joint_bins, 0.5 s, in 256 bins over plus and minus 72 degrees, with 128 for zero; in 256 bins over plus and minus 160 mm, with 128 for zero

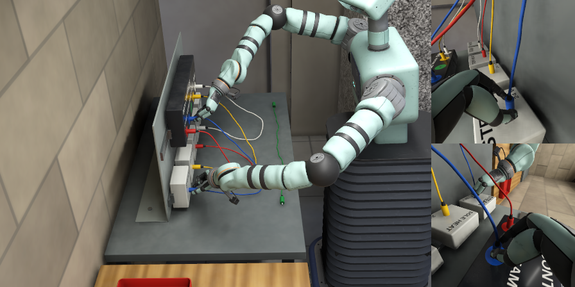R joints 112 31 -106 79 52 -19 16, 640 79 219, 79 1 -61, -1 100 1, 2, tips 13 28 104, 14 49 105, 5 37 53. L joints 57 61 -63 77 -57 24 53, 643 260 56, 78 -2 -63, 2 100 -1, 11, tips 13 -22 104, 13 -56 105, 6 -37 62. Torso joints 245. Base. Camera 419 1623 1117, 9 -83 -54, -100 -6 -7

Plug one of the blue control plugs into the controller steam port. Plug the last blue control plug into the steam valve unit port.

129 126 125 124 131 132 126 0 128 123 132 127 133 131 128 128 128 128 127 128 127 128 129 127 36 128 129 128 128 127 128 128 128 128 128 128 128 128
